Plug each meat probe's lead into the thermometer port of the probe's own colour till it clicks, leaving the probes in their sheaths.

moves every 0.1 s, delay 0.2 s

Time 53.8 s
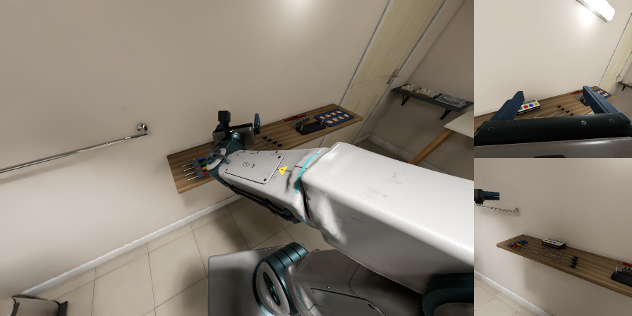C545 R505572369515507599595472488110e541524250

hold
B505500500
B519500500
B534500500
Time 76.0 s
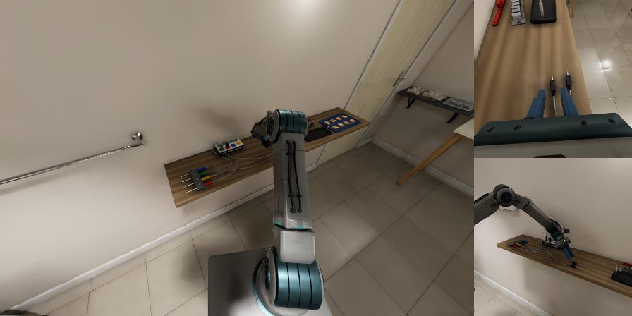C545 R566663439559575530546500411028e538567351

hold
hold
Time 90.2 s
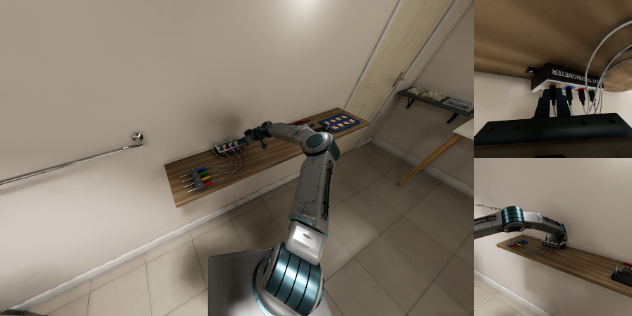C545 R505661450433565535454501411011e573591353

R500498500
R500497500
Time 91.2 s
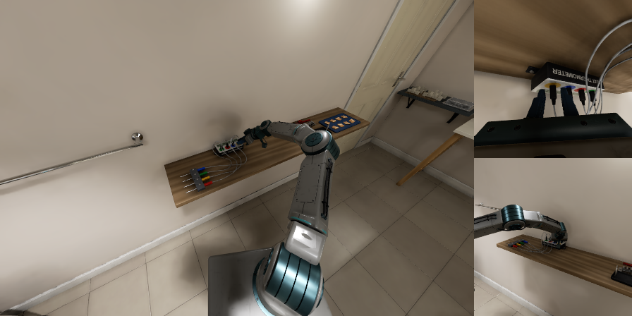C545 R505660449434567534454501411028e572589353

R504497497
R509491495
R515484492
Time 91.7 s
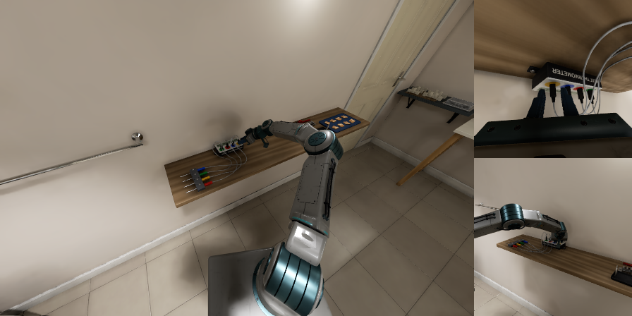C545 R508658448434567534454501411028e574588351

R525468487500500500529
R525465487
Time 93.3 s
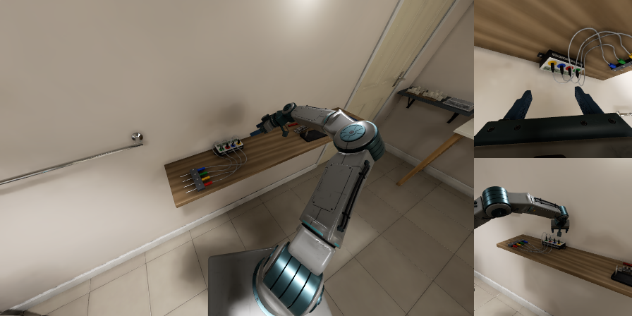C545 R527631438434567534454500411080e585570335

hold
hold
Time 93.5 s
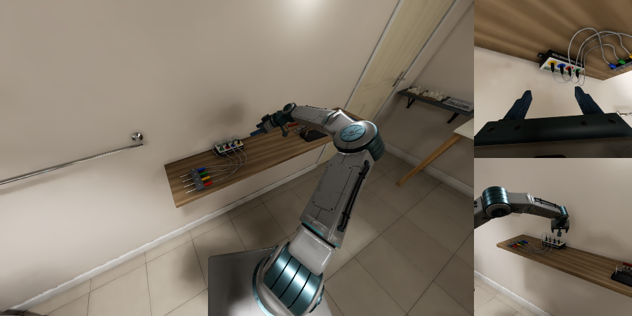C545 R527631438434567534454500411080e585570335

done
